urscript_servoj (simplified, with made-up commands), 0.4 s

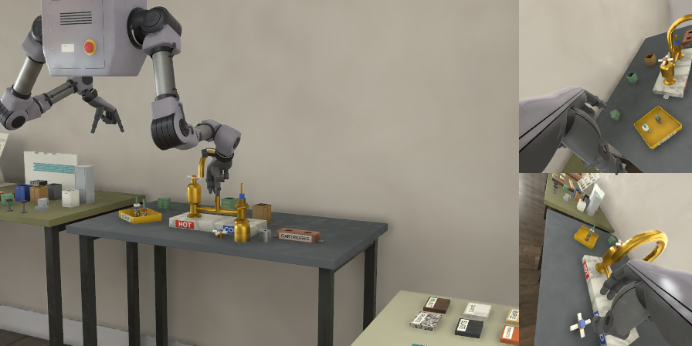R joints -27 18 120 41 -63 -45, 299 -256 171, 1 1 -100, 67 74 2, 37, tips 15 20 124, 23 73 125, 5 73 125, -11 40 66, -27 38 59. L joints -6 36 132 45 -80 -5, 414 304 358, 0 0 -100, -85 53 0, 71, tips 15 12 123, 26 -105 125, 5 -44 74, -11 -40 66, -27 -38 59. Torso joints 713. Base. Camera -1669 -1406 561, 89 44 -14, 44 -90 0
right: servoj([-0.4665, 0.3151, 2.0968, 0.7242, -1.1028, -0.7808])
right: rq_move(156)
right: set_thumb([0.015, 0.020, 0.124])
right: set_index([0.023, 0.073, 0.125])
right: set_middle([0.005, 0.073, 0.125])
right: set_ring([-0.011, 0.040, 0.066])
right: set_little([-0.027, 0.038, 0.059])
left: servoj([-0.1089, 0.6350, 2.3041, 0.7857, -1.3990, -0.0880])
left: rq_move(65)
left: set_thumb([0.015, 0.012, 0.123])
left: set_index([0.026, -0.105, 0.125])
left: set_middle([0.005, -0.044, 0.074])
left: set_ring([-0.011, -0.040, 0.066])
left: set_little([-0.027, -0.038, 0.059])
set_torso([0.713])
set_base([0.000, 0.000, 0.0000])

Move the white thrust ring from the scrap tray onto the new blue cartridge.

right: servoj([-0.5820, -0.0136, 2.0952, 0.5145, -1.1058, -0.9833])
right: set_thumb([0.015, 0.020, 0.125])
right: set_index([0.023, 0.074, 0.125])
right: set_middle([0.005, 0.074, 0.125])
left: servoj([-0.1094, 0.6350, 2.3045, 0.7846, -1.3983, -0.0883])
left: set_thumb([0.015, 0.013, 0.123])
left: set_middle([0.005, -0.043, 0.074])
